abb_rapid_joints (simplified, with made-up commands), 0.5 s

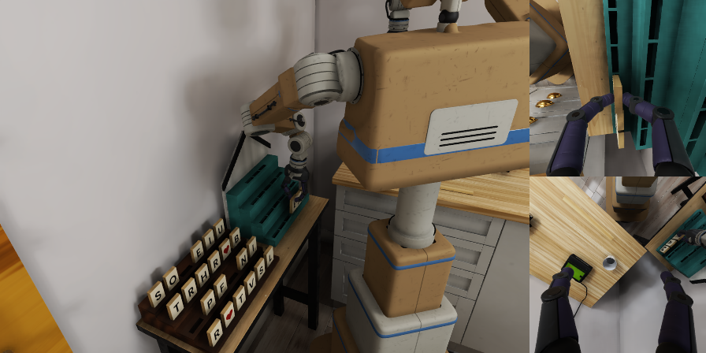R joints 126 3 -106 80 -84 38 74, 397 -101 1304, 0 0 -100, 0 100 0, 126, tips 0 -74 146, 0 74 147. L joints 55 27 -88 76 -68 -33 6, 366 257 891, 7 10 -99, 61 78 12, 7, tips 0 13 145, 0 -11 146. Torso joints 716. Base. Camera -705 515 1646, 85 -12 -51, -18 -98 -6
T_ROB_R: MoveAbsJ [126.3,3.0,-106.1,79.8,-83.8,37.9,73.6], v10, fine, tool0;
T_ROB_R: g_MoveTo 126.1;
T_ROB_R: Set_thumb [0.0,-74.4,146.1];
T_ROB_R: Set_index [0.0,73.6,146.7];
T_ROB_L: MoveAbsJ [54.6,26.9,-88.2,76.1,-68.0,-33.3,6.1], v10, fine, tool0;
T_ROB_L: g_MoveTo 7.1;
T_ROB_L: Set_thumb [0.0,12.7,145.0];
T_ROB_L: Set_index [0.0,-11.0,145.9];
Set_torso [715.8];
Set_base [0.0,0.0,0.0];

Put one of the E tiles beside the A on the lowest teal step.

T_ROB_L: MoveAbsJ [53.6,26.1,-89.0,73.3,-65.2,-33.1,3.5], v30, fine, tool0;
T_ROB_L: g_MoveTo 0.0;
T_ROB_L: Set_thumb [0.0,4.3,141.8];
T_ROB_L: Set_index [0.0,2.8,140.1];
